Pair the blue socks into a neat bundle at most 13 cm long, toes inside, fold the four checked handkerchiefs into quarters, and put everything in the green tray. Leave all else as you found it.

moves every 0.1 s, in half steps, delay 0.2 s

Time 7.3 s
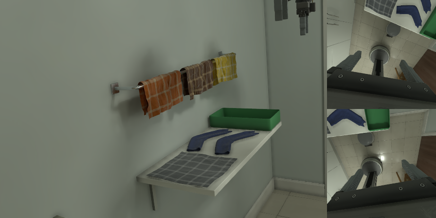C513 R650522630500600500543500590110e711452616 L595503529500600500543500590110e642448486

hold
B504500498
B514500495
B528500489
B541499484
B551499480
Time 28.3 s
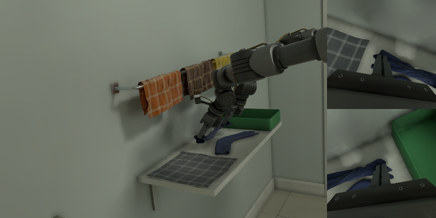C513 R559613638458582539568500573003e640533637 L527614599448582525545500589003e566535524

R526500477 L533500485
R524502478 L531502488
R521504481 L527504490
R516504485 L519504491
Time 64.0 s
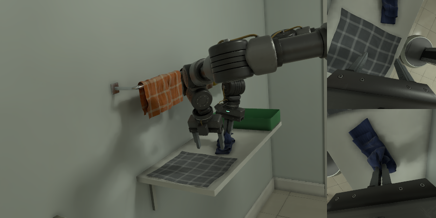C513 R556617604482598509418480554005e623528612 L533607546513594531593500462076e544523470

R519478519490512500500
R520482520490514500500
R519486521493514500500
R517490517494510498500
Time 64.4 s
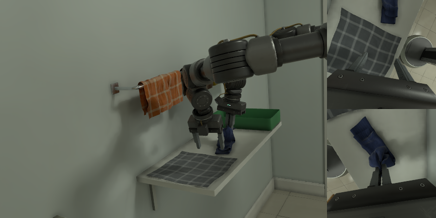C513 R560612607483599503423485562005e627525621 L533607546513594531593500462076e544523470

R513494512496508499500
R510498507
R505500506498502499500
hold
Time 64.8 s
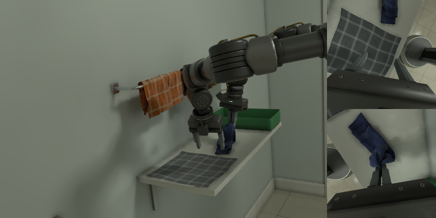C513 R563610610484599501427487567005e629525624 L533607546513594531593500462076e544523470

R500500500
hold
hold
R505498504500504500500
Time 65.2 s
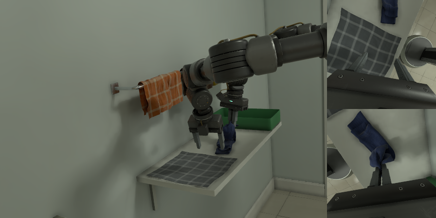C513 R563610610484599501427488567005e630525625 L533607546513594531593500462076e544523470

R511496508498508499500
R517494515495512496500
R521494518494514495500
R526494522494518495500
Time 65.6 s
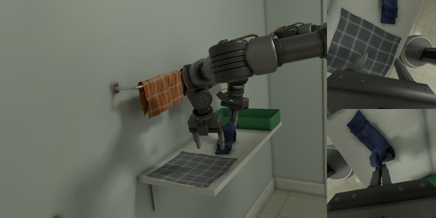C513 R565610612485599500430490571005e631525627 L533607546513594531593500462076e544523470

R529496521492520494500
R530496524492520494500
R529498521492518494500e515492523
R526502519494516495500e516486522
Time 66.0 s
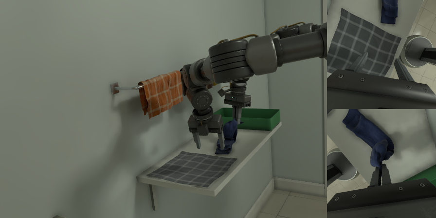C513 R570609616489599497440496580005e635525632 L533607546513594531593500462076e544523470

R524504518497514498500e518486523
R526512519498514499500e521494525
R524516518500512500500e522500524
R526524519500512500500e519510521
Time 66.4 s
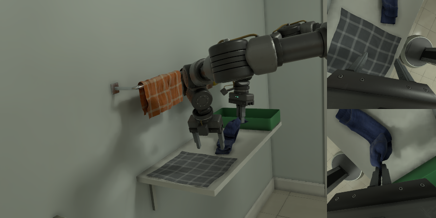C513 R575609620491599495447499585005e637523636 L533607546513594531593500462076e544523470

R524528515500510500500
R523530512500510500500
R520530510500510500500
R517530510
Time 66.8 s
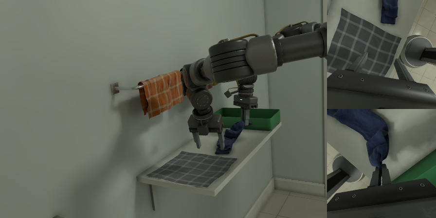C513 R580615623490599496455499589005e642526641 L533607546513594531593500462076e544523470

R516530509
R516528509
R512522507
R506518505
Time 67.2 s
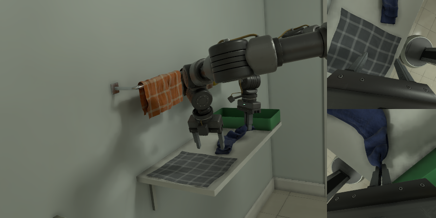C513 R584621625490599496458500591005e645530643 L533607546513594531593500462076e544523470

R503514502
R502506501
hold
hold
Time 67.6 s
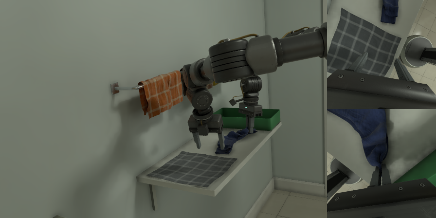C513 R585624626490599496458500591005e646532643 L533607546513594531593500462076e544523470

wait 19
R500500500500500500520
hold
hold
hold
hold
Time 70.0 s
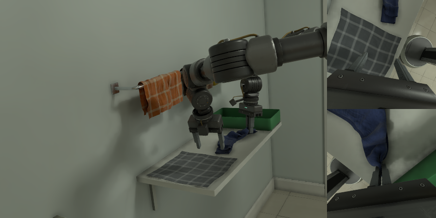C513 R585624626490599496458500591016e646532643 L533607546513594531593500462076e544523470

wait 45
R503498500500500500525
R503496500
R500490500500502500500
R497484500500506500500
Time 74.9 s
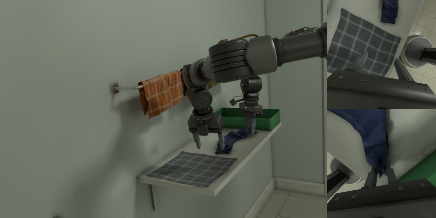C513 R585624626490599496458500591026e646532643 L533607546513594531593500462076e544523470

R494476498500512500505
R491468499500516500500
R490466497498522499500
R488470496498526499500
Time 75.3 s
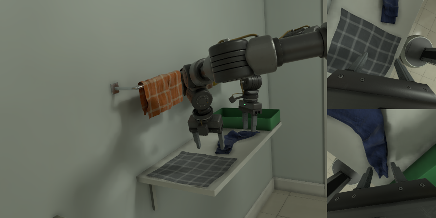C513 R584620626490599496463499593052e646530644 L533607546513594531593500462076e544523470

R486476495501530498500
R486482495501534498500
R488488496500536497500
R486490495498536499500e485492487
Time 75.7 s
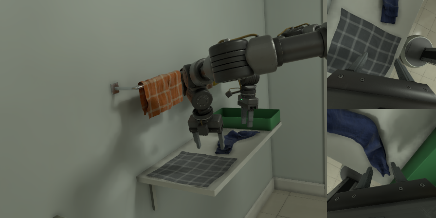C513 R581614625490600499485500599052e643527642 L533607546513594531593500462076e544523470

R486490495500536500500e485488487
R486490495500536500500e483488485
R486492492500536497500e483486480
R486494492500536497500e481486479
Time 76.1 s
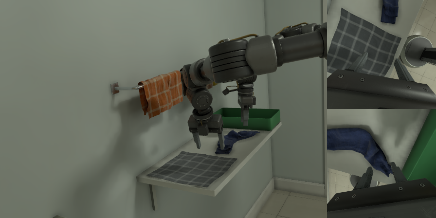C513 R579612624491600500507500600052e641526640 L533607546513594531593500462076e544523470

R485494494501536498500e479492477
R484494491500536500500
R484496491500538500500
R483498493498538499500
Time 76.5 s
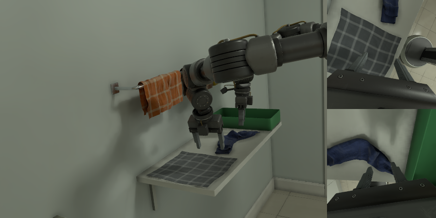C513 R576611623492600503533500595052e637524635 L533607546513594531593500462076e544523470

R481498491500536497500
R480500490501536498500
R480504490500534500500
R480512493500530500500
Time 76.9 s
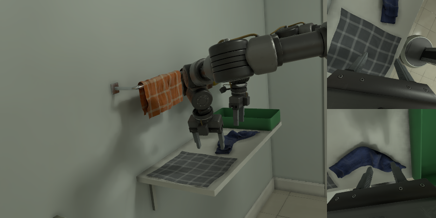C513 R571611621495600504559500581052e632525628 L533607546513594531593500462076e544523470

R480514493500524500500
R486514495500518500500
R491508496502510501500
R496504499502504501500
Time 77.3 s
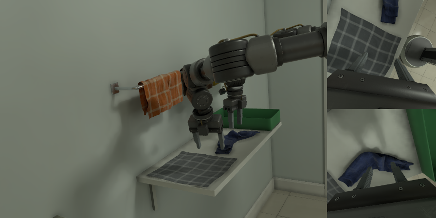C513 R568613619496600505572500569052e629527623 L533607546513594531593500462076e544523470

hold
hold
hold
R500504500
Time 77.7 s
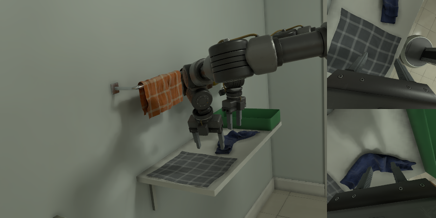C513 R567614619495600506574500567052e628528621 L533607546513594531593500462076e544523470

R501510498
R501520498
R501526498
R500530497
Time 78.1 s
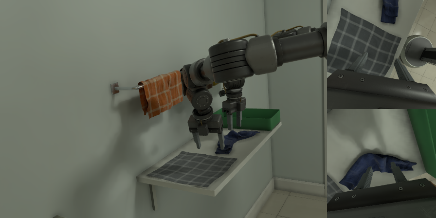C513 R567616619495600506574500567052e628529620 L533607546513594531593500462076e544523470

R500530497498500499500
R501530498
R501528498
R501522498
